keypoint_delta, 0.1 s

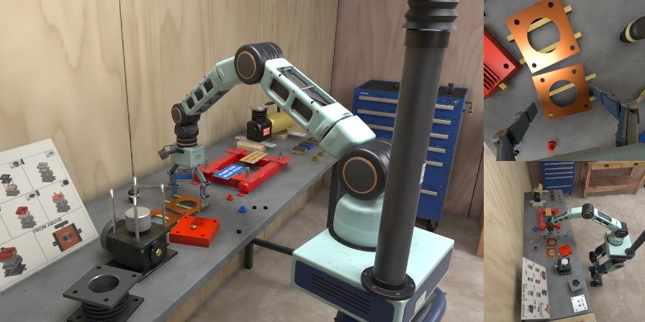R -163 575 1228, 0 100 1, -78 -1 62, 124. Base. Camera 605, 1 34 94, 100 -2 0

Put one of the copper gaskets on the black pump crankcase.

R501504499499500501499500501 B500500500
